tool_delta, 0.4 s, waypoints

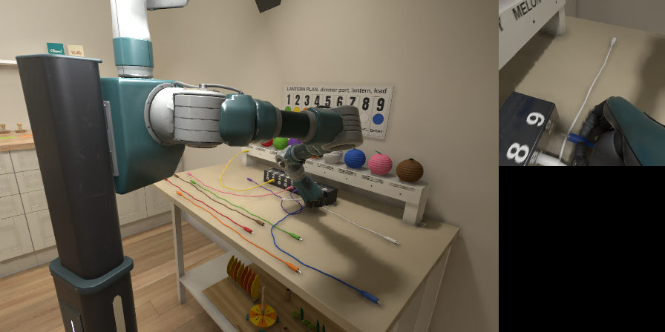R 259 427 928, 21 86 47, 60 27 -75, 1, tips 17 35 106, 19 56 108, 7 45 63, -10 43 56, -22 42 51. Base. Camera 442, 1 29 96, 100 -2 0

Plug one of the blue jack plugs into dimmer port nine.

R504500502500500500499t500504498i501495497m500501499r500500500l500500500
